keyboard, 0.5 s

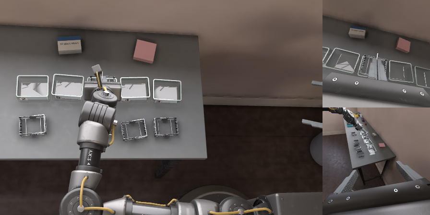R 625 973 380, -79 51 34, 23 -28 93, 110. L 2 1159 487, -3 72 69, 100 0 3, 1. Camera 2091, 16 93 32, 99 -17 0

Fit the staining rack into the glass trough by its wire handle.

L> a1 f35 x1
